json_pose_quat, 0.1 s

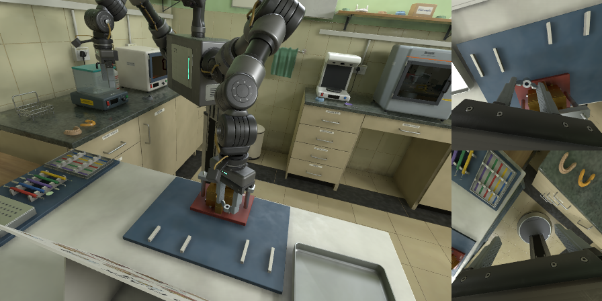R 456 21 286, 0 0 -100, 0 -100 0, 110. L 324 684 114, 1 1 -100, 20 -98 -1, 43. Base. Camera 626 1047 526, -54 -70 -48, -82 57 9
{"right": {"position": [0.456, 0.021, 0.286], "rotation": [0.000, 1.000, 0.000, -0.001], "gripper": 0.110}, "left": {"position": [0.324, 0.684, 0.114], "rotation": [0.003, -0.995, -0.102, -0.003], "gripper": 0.043}, "base": [0.000, 0.000, 0.000]}

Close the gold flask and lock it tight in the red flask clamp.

{"right": {"rotation": [0.000, 1.000, 0.000, 0.000]}, "left": {"position": [0.320, 0.621, 0.137], "rotation": [0.000, -0.957, -0.290, 0.003], "gripper": 0.033}}
